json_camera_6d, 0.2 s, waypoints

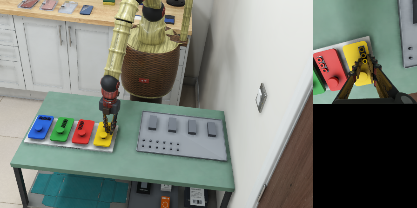R -235 122 1690, -10 78 62, 96 24 -15, 21. Base. Camera 1220, 9 -78 -62
{"arm": {"position": [-0.235, 0.122, 1.690], "rotation": [0.262, -0.580, 0.772, 0.960, 0.236, -0.148], "gripper": 0.021}, "base": [0.000, 0.000, 0.000]}

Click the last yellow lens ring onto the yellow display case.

{"arm": {"position": [-0.233, 0.111, 1.681], "rotation": [0.261, -0.578, 0.773, 0.961, 0.235, -0.148], "gripper": 0.022}, "base": [0.001, -0.001, 0.000]}
